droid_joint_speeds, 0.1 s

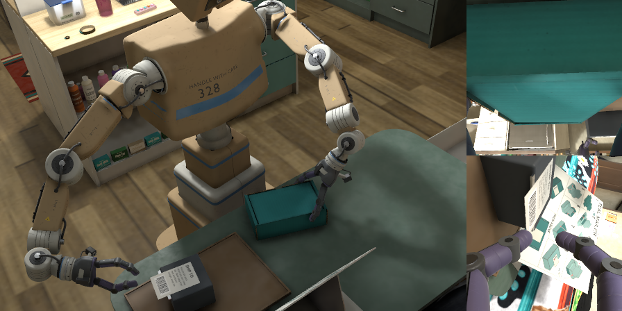R joints 15 71 -48 38 29 84 74, 375 -573 121, 66 70 -26, 7 29 95, 22, tips 0 -20 146, 0 19 147. L joints 89 -8 -132 37 -27 59 -41, 452 -18 53, -28 -53 -80, 88 -47 0, 126, tips 0 78 144, 0 -73 146. Torso joints 409. Base. Camera 1242 -856 1196, -62 46 -64, 66 75 -9

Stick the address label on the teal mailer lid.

[0.07, -0.06, -0.03, -0.12, -0.08, 0.07, -0.07, 0.83, 0.000, 0.000, 0.000, 0.000, 0.000, 0.000, 0.00, 0.00, 0.01, 0.01, 0.00, -0.01, 0.00, 0.04, 0.000, 0.000, 0.000, 0.000, 0.000, 0.000, 0.000, 0.000, 0.000, 0.00]
